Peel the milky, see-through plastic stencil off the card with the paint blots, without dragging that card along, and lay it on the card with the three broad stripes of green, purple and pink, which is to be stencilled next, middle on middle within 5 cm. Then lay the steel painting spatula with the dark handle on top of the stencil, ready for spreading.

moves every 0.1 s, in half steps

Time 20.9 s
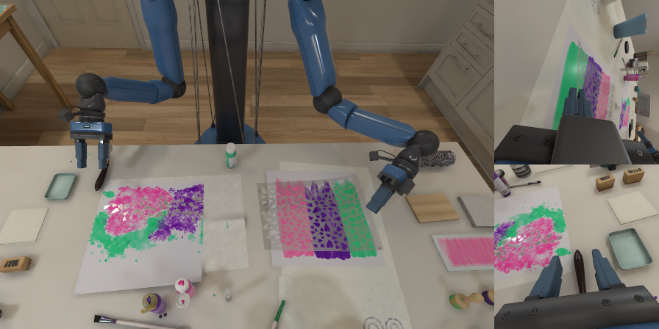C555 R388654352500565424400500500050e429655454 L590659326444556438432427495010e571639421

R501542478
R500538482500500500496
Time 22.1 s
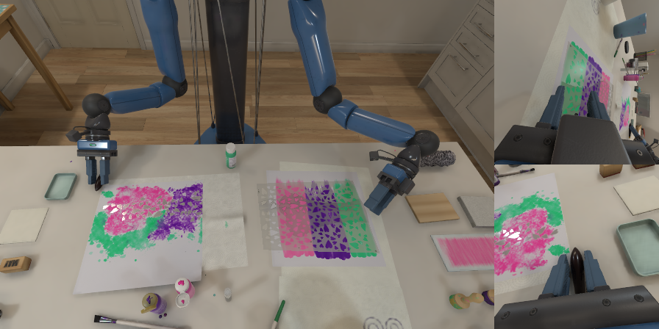C555 R388667347501564424400500499026e430655455 L590659326444556438432427495040e571639421

R500502500500500500496
hold
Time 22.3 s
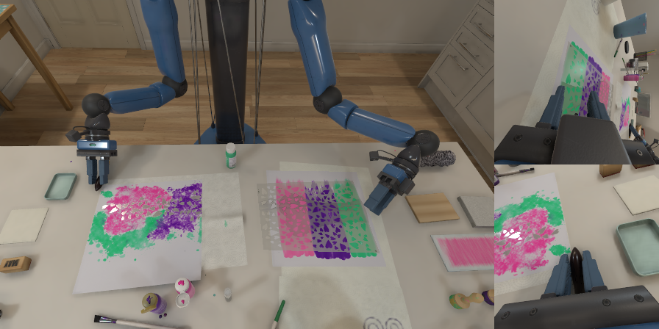C555 R388667347501564423400500499022e430655455 L590659326444556438432427495040e571639421

R500502500500500500496
hold
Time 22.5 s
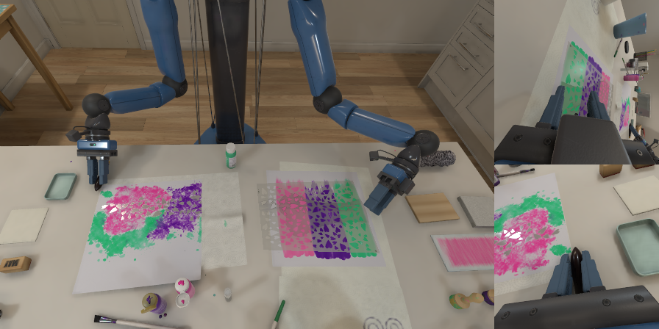C555 R388667347501564423400500499020e430655455 L590659326444556438432427495040e571639421

R500502500502500500496
hold
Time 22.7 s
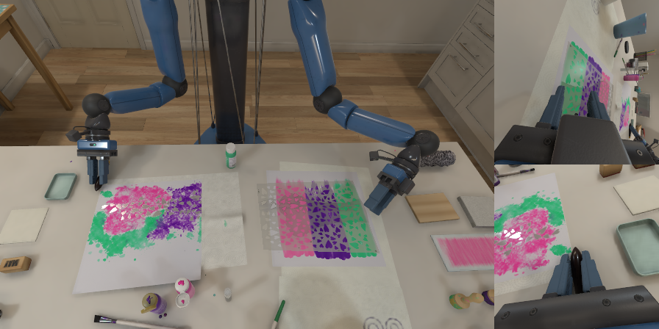C555 R388667347501564424400500499019e430655455 L590659326444556438432427495040e571639421

R498494500 L504498508
R498482500 L515498520
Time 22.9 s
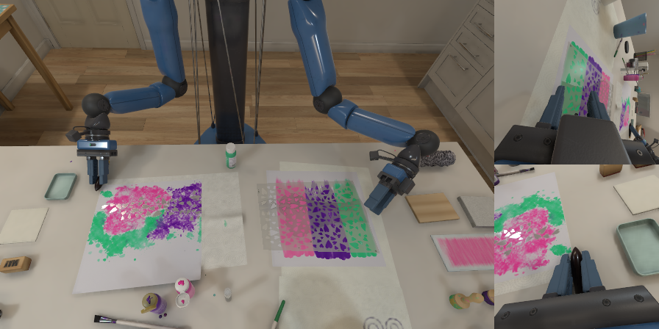C555 R388666347501565424400500499019e430655455 L591659327444556438432427495040e571639422

R500466500 L525494531
R500452500 L529490541
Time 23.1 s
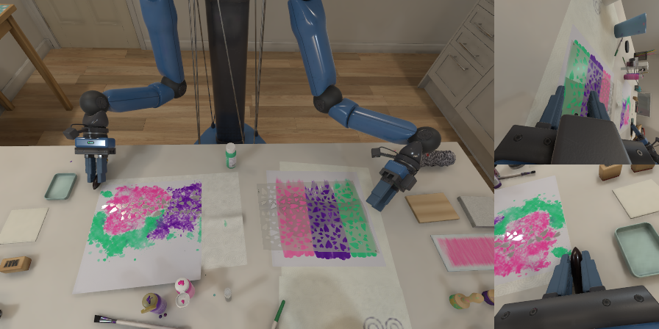C555 R388663347501565424400500499019e429655454 L593659330445556438432427495040e571640423

R500452500 L523476543
R500462500 L511456542
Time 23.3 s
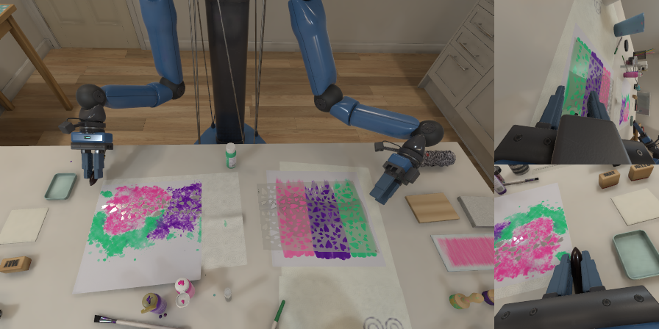C555 R388658347501565424400500499019e428655452 L596656335445556438432427495040e572640425

R500476500 L503440540
R500490500 L497430540
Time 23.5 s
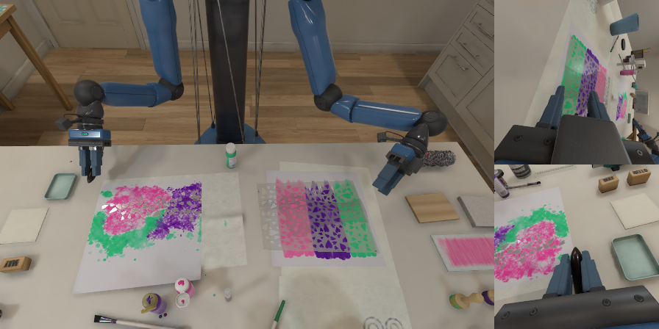C555 R388655347501565424400500499019e427655451 L597650339445556438432427495040e573641427

L497434536
L499450526
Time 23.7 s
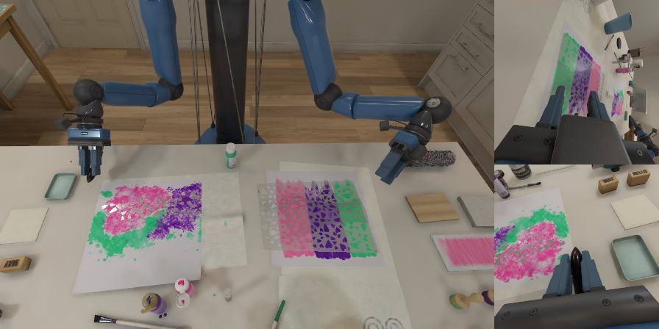C555 R388654347501565424400500499019e427655450 L596642344445556438432427494040e573641428

L498470516
L498488506
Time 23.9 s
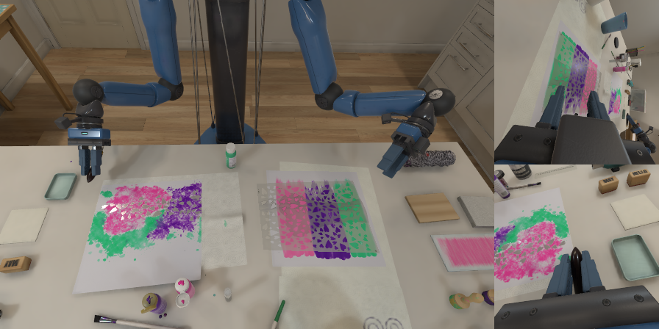C555 R388654347501565424400500499019e427655450 L596639345445556438432427494040e574641428

hold
L500500500
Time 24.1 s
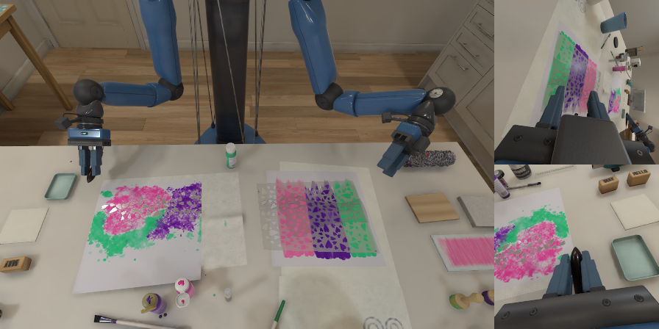C555 R388655347501565424400500499019e427655450 L596638346445556438432427495040e574641428

hold
R506494496500498500500
R518484484500496500500
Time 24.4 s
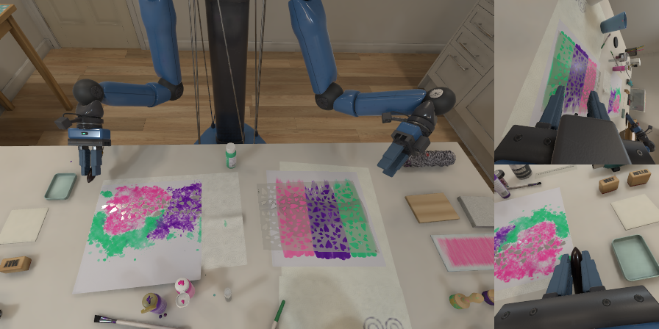C555 R389654347501565424400500499019e427655450 L596638346444556438432427495040e574641428

R535472469500492500500
R553460457500488500500
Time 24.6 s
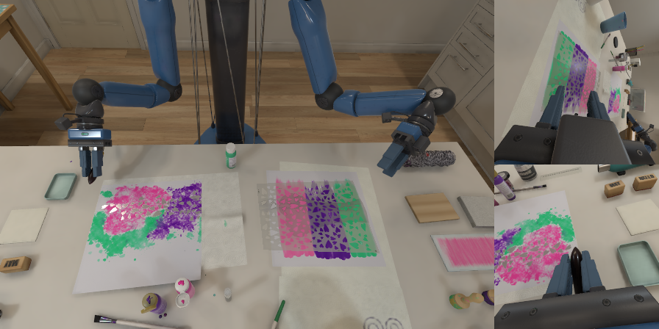C555 R392651344503565424400500496019e425654447 L596638346444556438432427495040e574641428

R565450448500486500500
R571446442498484500500
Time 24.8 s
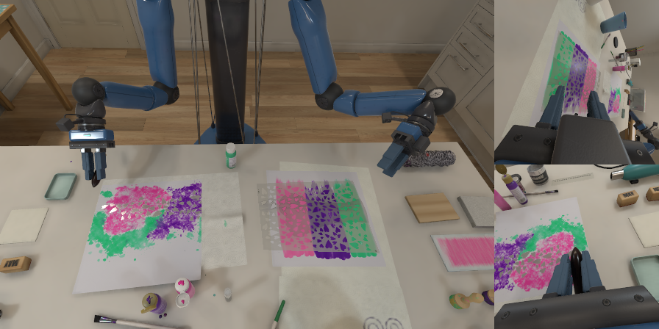C555 R397647340506565424400500492019e423654442 L596638346444556438432427495040e574641428

R577448444498486500500
R581454448500488500500
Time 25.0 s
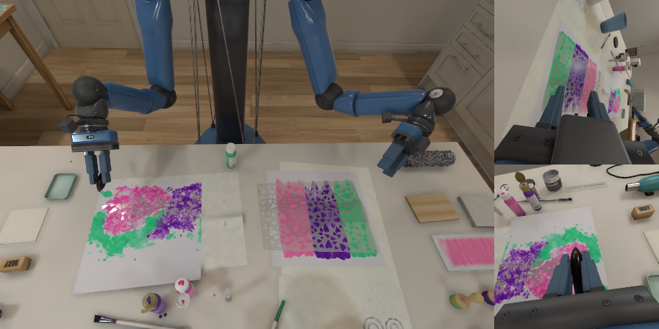C555 R408640331511565424401500485019e422652435 L596638346444556438432427495040e574641428

R589460454500486500500
R595468462500486500500
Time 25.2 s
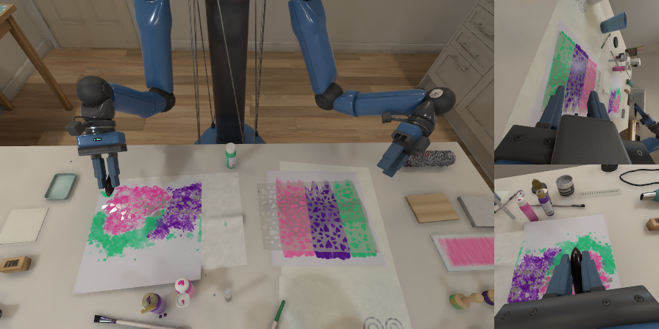C555 R415637327514565425402500482019e423651428 L596638346444556438432427495040e574641428

R601478473500484498500
R608488483500476498500
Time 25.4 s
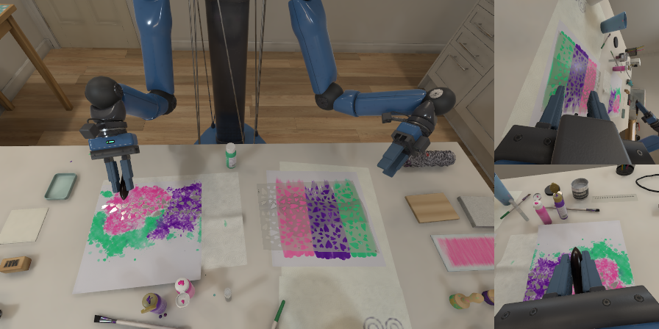C555 R429633323519565426403500475019e425650424 L596638346444556438432427495040e574641428

R610496487500474500500
R610498491498478500500
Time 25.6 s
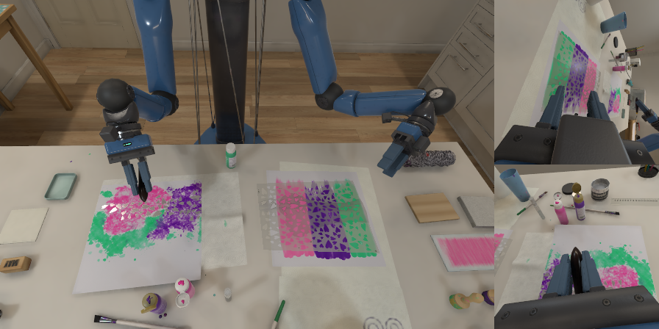C555 R441633321526565429406500465019e428649422 L596638346444556438432427495040e574641428

R608500493498482500500
R608502493500484500500
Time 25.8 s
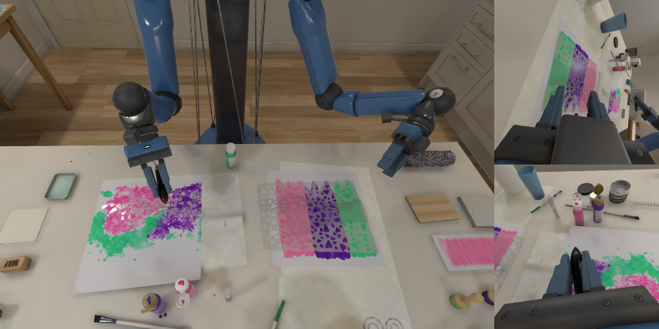C555 R453633320531565430409499459019e431648421 L596638346444556438432427495040e574641428

R610502493500484498500
R610500493500482498500
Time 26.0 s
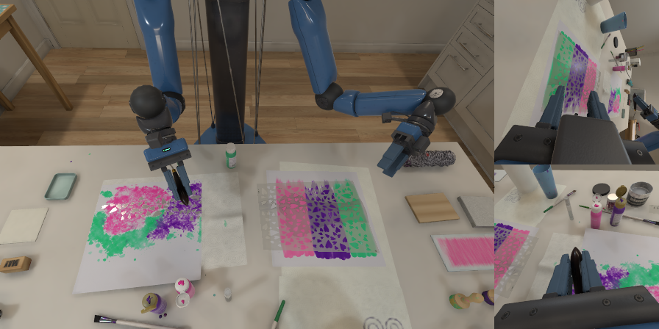C555 R463633320534565432411499455019e435648419 L596638346444556438432427495040e574641428

R608500493500482500500
R608502493500484500500
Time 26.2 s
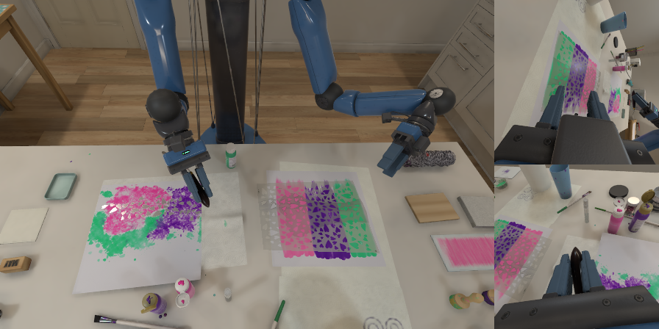C555 R478633319540565435415500447019e439646417 L596638346444556438432427495040e574641428

R608502493500484500500
R608500495500484498500
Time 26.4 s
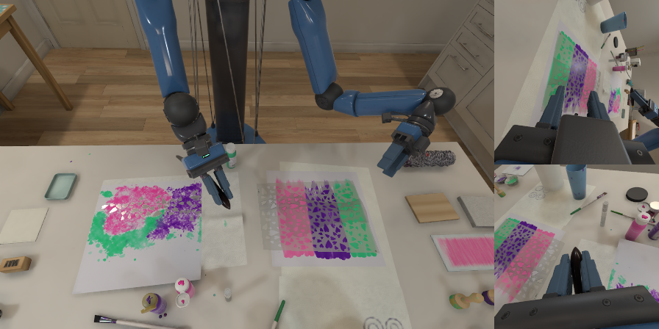C555 R490634318544565438418500442019e443644414 L596638346444556438432427495040e574641428

R606500495500484498500
R606500493500482500500
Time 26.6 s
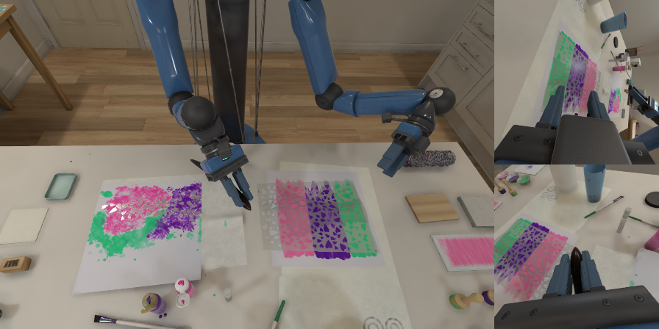C555 R502634317548565441422500437019e448642412 L596638346444556438432427495040e574641428

R608500493500482500500
R608500493500484500500
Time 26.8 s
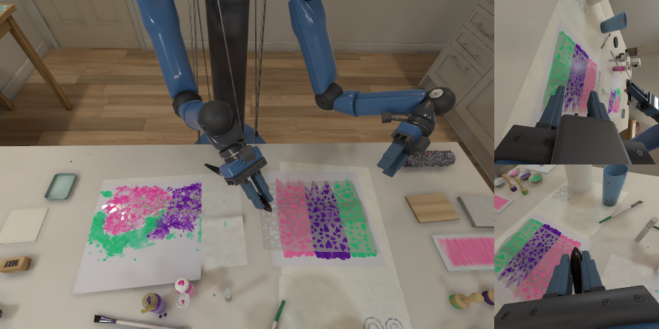C555 R515634316552565444427500432019e453639409 L596638346445556438432427495040e574641428

R606504495498482500500
R604506497498476498500
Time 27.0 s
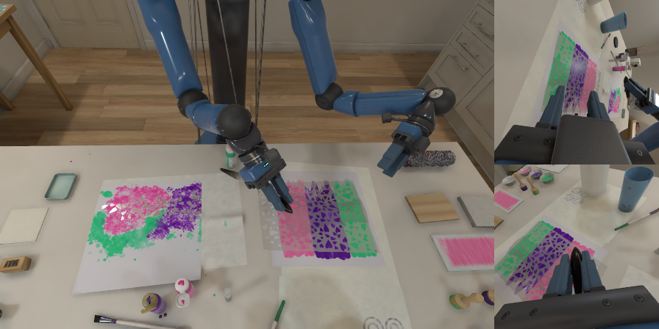C555 R524634316554565447430500429019e458636406 L596638346444556438432427495040e574641428

R596512499500476498500
R588520502500484500500
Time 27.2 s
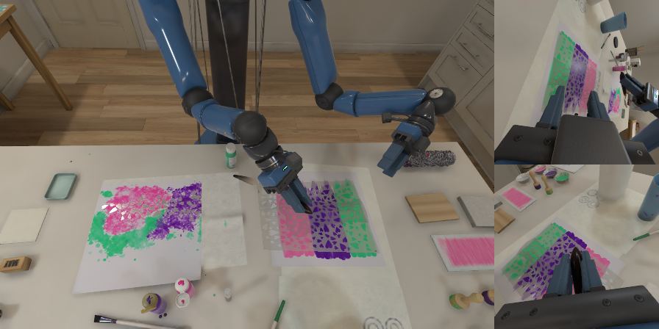C555 R535635316559565452437500422019e463632404 L596638346444556438432427495040e574641428

R584528504500488500500
R578536506500490500500
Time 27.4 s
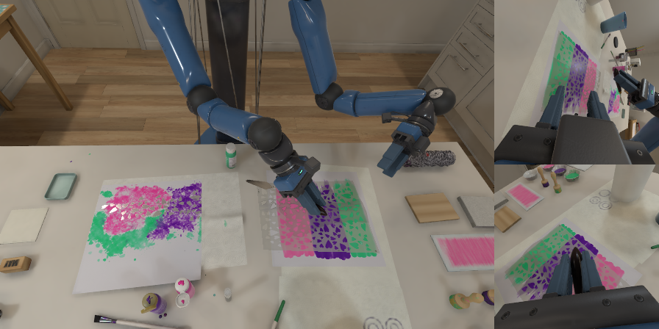C555 R548639316562565456442500418019e467629403 L596638346444556438432427495040e574641428

R572544510500490498500
R568552512500490498500
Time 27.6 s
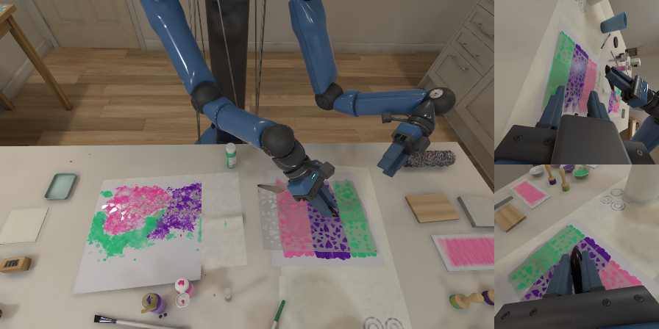C555 R554643317563565458445500417019e470626402 L596638346444556438432427495040e574641428

R564554512500490500500
R558554514500488500500
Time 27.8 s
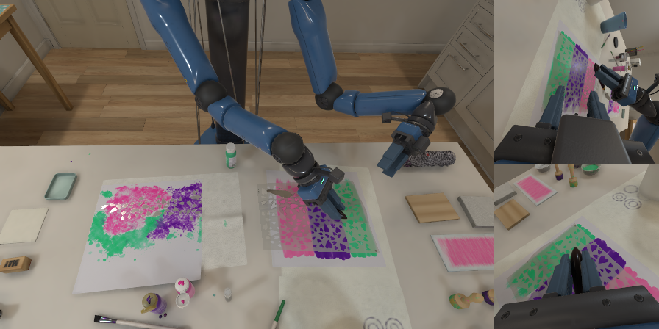C555 R564650319565565461449500414019e474624402 L596638346444556438432427495040e574641428

R546546513500490500500
R530536507500492500500
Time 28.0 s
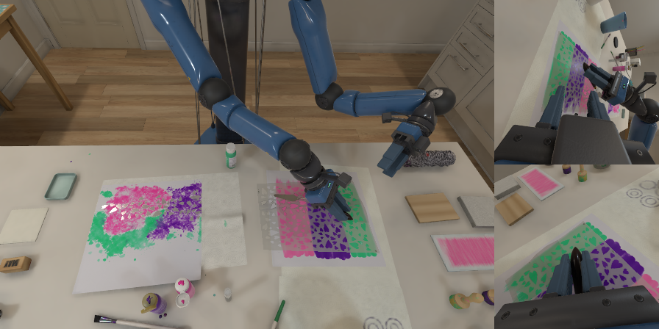C555 R569656320567565464452500412019e477621401 L596638346444556438432427495040e574641428

R520532503
R512532504
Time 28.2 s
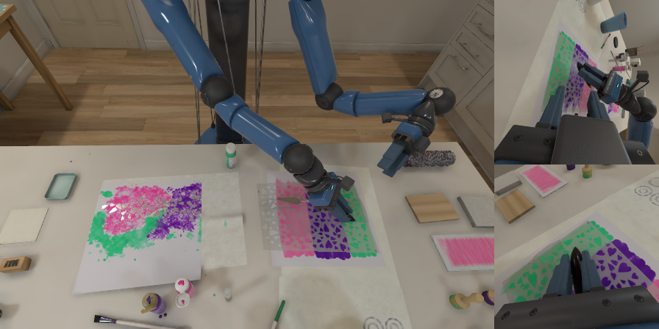C555 R572659321568565465454500411019e478618400 L596638346444556438432427495040e574641428

R506532502
R502532500
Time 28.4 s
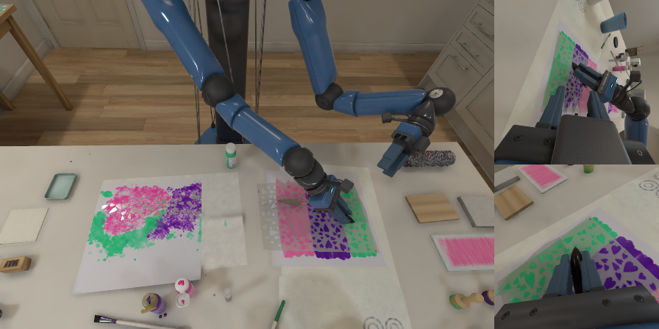C555 R573663321568565465454500411019e479618400 L596638346444556438432427495040e574641428

R500524500
hold
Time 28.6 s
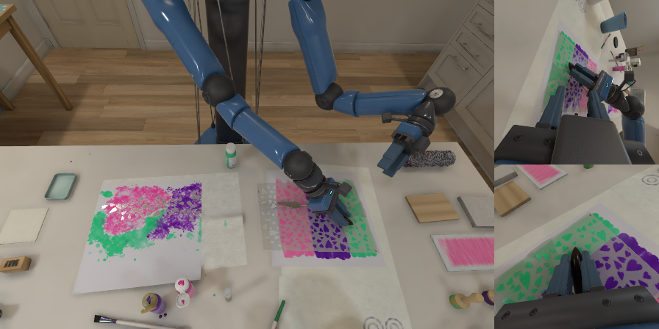C555 R573666321568565465454500411019e479617400 L596638346444556438432427495040e574641428

R498502500
hold
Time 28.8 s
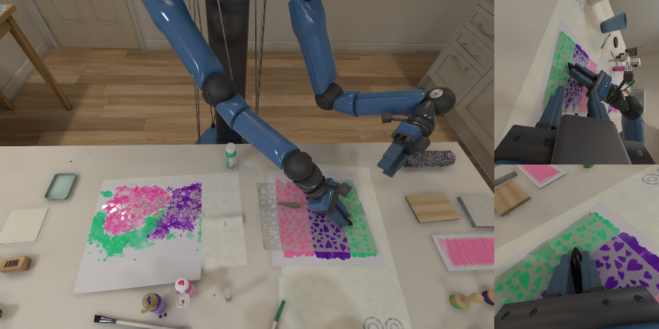C555 R573666321568565465454500411019e479617400 L596638346444556438432427495040e574641428

hold
R498500500500498500519
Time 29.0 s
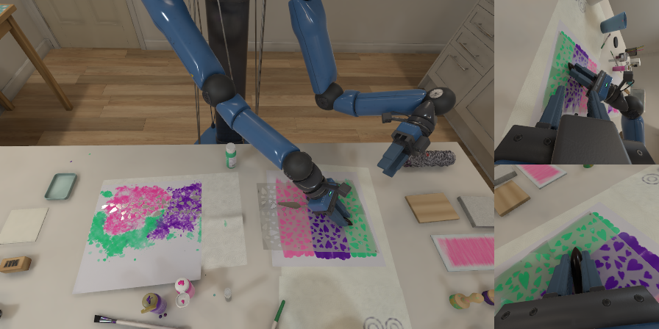C555 R573666321568565465454500411019e479617400 L596638346444556438432427495040e574641428

hold
hold
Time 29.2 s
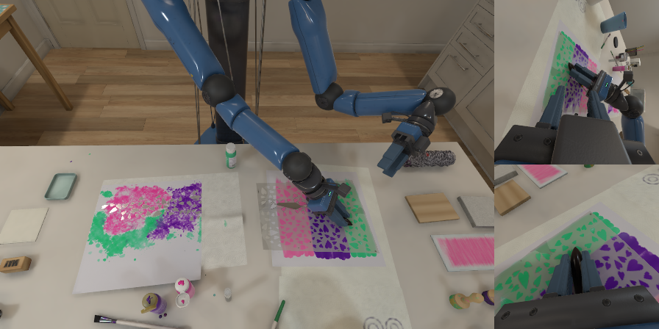C555 R573666321568565466455500411019e479617399 L596638346444556438432427495040e574641428

hold
hold
